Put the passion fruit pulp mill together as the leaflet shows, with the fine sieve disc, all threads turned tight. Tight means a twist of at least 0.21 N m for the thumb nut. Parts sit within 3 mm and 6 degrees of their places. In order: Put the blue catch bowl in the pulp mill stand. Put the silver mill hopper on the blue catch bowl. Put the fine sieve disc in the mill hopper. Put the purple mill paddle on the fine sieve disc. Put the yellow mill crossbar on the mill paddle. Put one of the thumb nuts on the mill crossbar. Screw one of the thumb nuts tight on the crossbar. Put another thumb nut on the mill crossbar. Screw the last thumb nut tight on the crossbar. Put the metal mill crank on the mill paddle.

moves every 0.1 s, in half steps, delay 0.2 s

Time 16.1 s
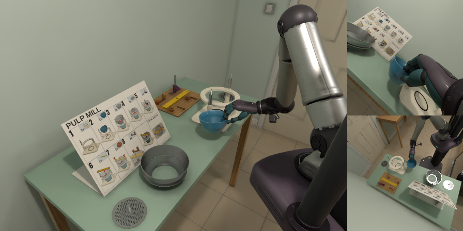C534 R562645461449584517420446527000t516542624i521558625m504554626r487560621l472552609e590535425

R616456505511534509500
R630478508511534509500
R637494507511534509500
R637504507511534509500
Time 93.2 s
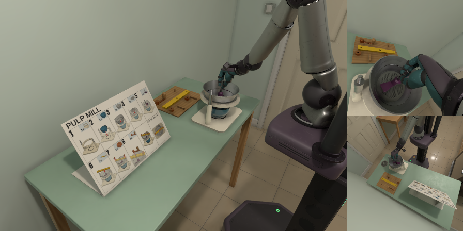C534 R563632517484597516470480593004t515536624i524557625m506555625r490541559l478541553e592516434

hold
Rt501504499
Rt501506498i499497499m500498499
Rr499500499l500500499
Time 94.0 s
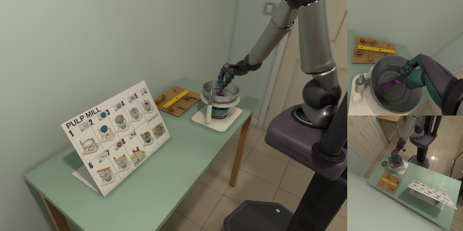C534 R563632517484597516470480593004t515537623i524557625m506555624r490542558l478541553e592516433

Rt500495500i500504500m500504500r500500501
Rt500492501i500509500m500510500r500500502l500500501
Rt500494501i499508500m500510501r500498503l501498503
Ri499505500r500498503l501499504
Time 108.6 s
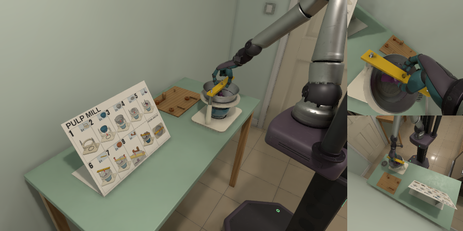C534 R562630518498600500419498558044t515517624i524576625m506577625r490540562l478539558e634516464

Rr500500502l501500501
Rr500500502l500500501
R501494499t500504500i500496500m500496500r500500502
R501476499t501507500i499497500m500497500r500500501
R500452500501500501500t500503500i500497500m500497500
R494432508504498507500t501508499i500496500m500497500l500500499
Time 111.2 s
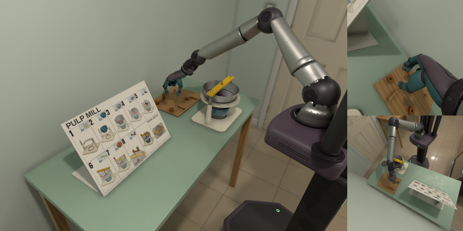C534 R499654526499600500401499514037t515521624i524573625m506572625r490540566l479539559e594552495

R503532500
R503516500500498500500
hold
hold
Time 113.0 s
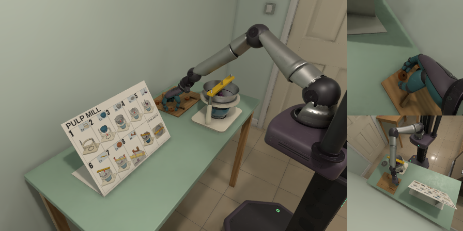C534 R498674526499600500401499512037t515521624i524573625m506572625r490540566l479539559e590566501

Rt500505500i500495500m500496500
hold
Rt500505500m500496500
Rt500504500i500495500m500496500
Rt500504500m500496500
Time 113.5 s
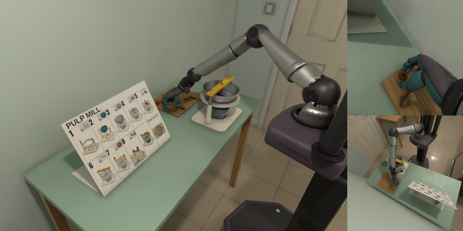C534 R498674526499600500401499512029t515525624i524569625m506569625r490540566l479539559e590566501

Rt500501500i500495500m500496500
Rt500499500i500501500m500498500
Rt501510498i499496499m500497499r500500499l500500499
Rt502521494i499492497m500493497r500500497l500500497
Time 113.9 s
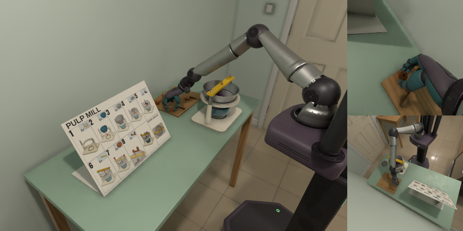C534 R498674526499600500401499512025t515525625i524565626m506565625r490540566l479539559e590566501

Rt502524492i499489496m500491496
R501496499t501517495i499491498m500492497r500500497
R501486499t501517495i498490498m500491497r500500497l501500498
R501472499l501501498
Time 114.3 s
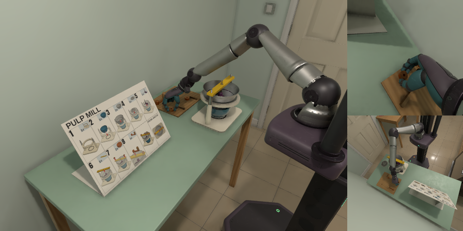C534 R498674526499600500401499512021t515529624i524565625m506565625r490540563l479539557e590566501

R503452500r500500497l501501498
R503438500r500501497l500500498
R503438500
R501446499t501518494m499491496r500501498l500500498
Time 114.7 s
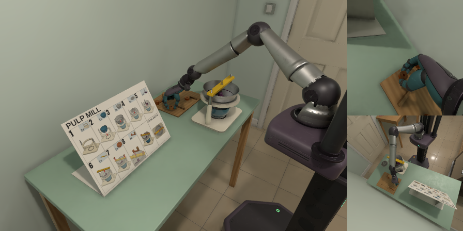C534 R498668526499600500401499512021t515529624i524565626m507565625r490540559l479540554e591562499

R501464499t502521493i499488496m499490495r500501498
R501478499t502523492i498487496m499488495l500501498
R501488499t502525491i498487495r499501499
Rr499501499l500501499
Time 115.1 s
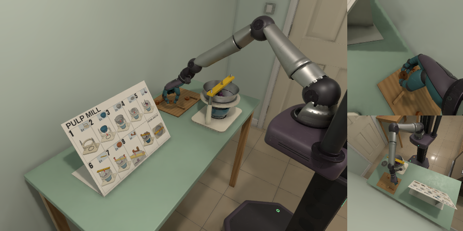C534 R498661526499600500401499512021t515529624i524565626m506565625r490541557l479540552e592557498

Ri498487496
Rr500502499
R503498500
hold
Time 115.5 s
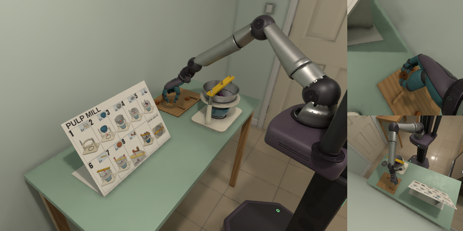C534 R498660526499600500401499512021t515529624i524565625m506565625r490542556l478541551e592557497

hold
R521472502500498500500
R542444506500494500500
R566412511500492500500
R578396514500490500500
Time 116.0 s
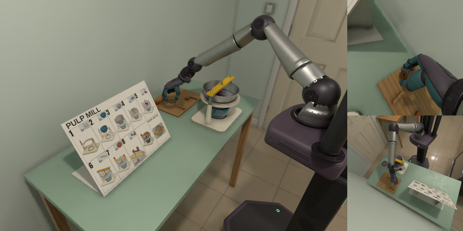C534 R499659526500600500401500511021t515529624i524565625m506565625r490543556l478541551e595554497

R583390514499490499500
R589390514499490499500
R599402516499490499500
R610414519497488500500
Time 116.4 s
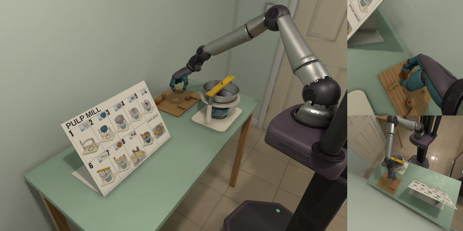C534 R510644528499600500400499507021t515529624i524565625m506565625r490543556l478541551e605545496

R621436522497488500500
R631454524497488500500
R637468524499490499500
R637474524499490499500
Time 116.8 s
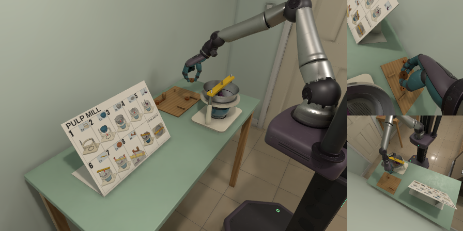C534 R527629531500600499400500500021t515529624i524565625m506565625r490543556l478541551e622537493

R634470524499490499500
R633462522499488499500
R628448521500488500500
R623442521500490500500
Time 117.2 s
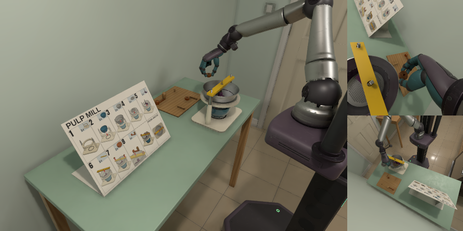C534 R550624535500600499400500494021t515529624i524565625m506565625r490543556l478541551e639534490

R611454517499490499500
R596478516499490499500
R562508510
R531530503499494499500
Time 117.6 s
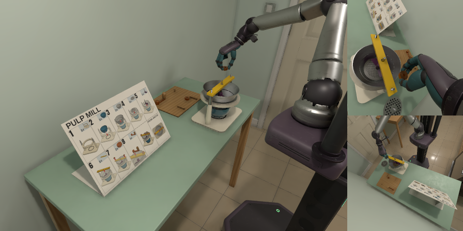C534 R571616539500600499401500488021t515529624i524565625m506565625r490543556l478541551e651531484

R508532500
R501524499
R500510497500500500500t501517495i498490497m500491497l500501500
Rt501516495
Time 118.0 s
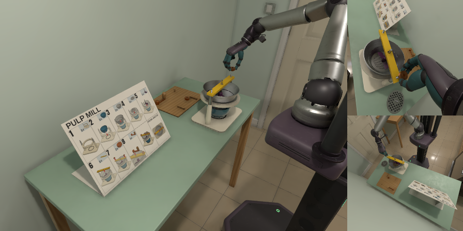C534 R579619541501600498401501484021t515529624i524565625m506565625r490543556l478541551e655534485

hold
Rt501517495i499490497
hold
hold
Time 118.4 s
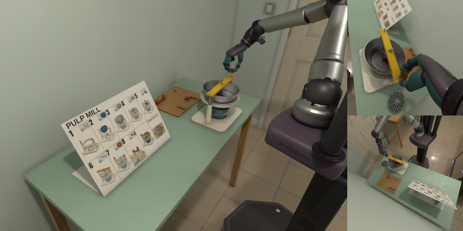C534 R579620540501600498401500484021t515528624i523565625m506565625r490543556l478542551e655534485

hold
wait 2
R499498499
hold
hold
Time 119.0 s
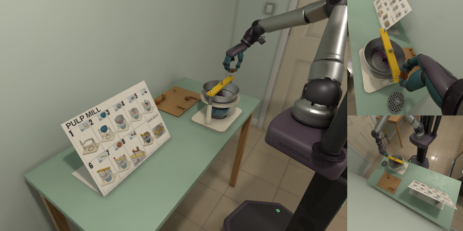C534 R579620540501600498401500484021t515528624i524564625m506565625r490543556l478542551e655534485

hold
R500508497
R499516496501500501500
R497522497
R499520499
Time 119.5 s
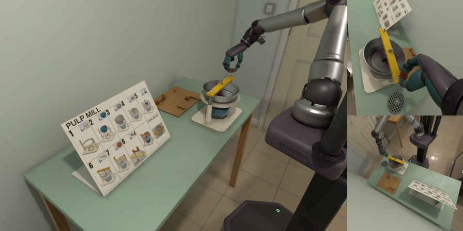C534 R579620541501600498401500484021t515528624i524564625m506565625r490543556l478542551e655534485

R501514499
R501508499
hold
R500500497
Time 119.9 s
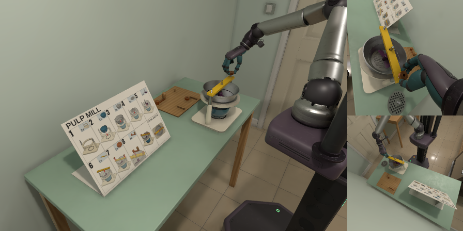C534 R578624541500600498401500484021t515528624i524564625m506565625r490543556l478542551e655535487

hold
hold
R500502497
R500506497
R500508497
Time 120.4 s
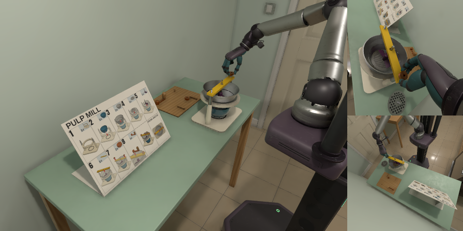C534 R578625541500600499401500484021t515528624i524564625m506565625r490543556l478542551e655536487

R501506499500502500500
R501504499500516500500
R501502499500534500500t502519494
R501500499500558500500
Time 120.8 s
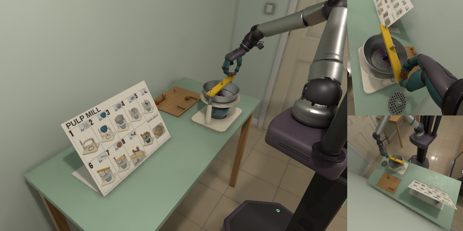C534 R578626540500600498401500486021t515528624i524564625m506564625r490543556l478542551e655536487

R500500497500578500500t502522493i498489497m500490496
R500500497501590499500t503524492i498488496m500489495
R500500497501592499500t503526491
R501500499501580499500i498488496
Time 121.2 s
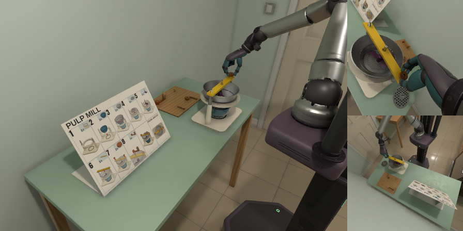C534 R578626540500600498403500525021t514528624i524564625m506564625r490543556l478542551e652528479

R501500499501562501500
R501500499501538501500
hold
hold
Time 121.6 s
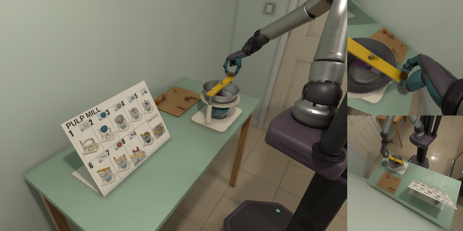C534 R578626540499600499419500559021t514528624i524563625m506564625r490543556l478542551e644521471

Rt505522493i498490497m500490496
Rt505524492i498489497m500489496
Rt505526491i497488496
Rt502513497i499494498m500494498
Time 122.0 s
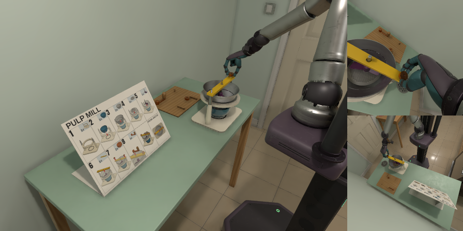C534 R578626540499600499422500562021t514528624i524563625m506564625r490543556l478542551e642519470

Rt499500500i500499500m499500500
Rt499498500i501502500m500502500
Rt499496500i500504500m500504500
hold
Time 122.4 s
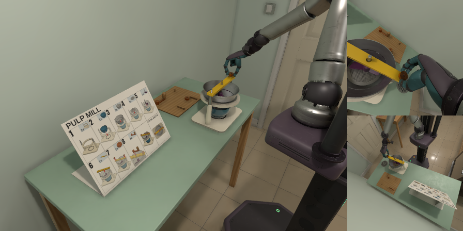C534 R578626540499600499422500562024t514526625i524564625m506566625r490543556l478542551e642519470

hold
Rt501500500i500502500r500498503l501498502
Rr500499503l500499502
R485496495501498499500r500498506l500499504
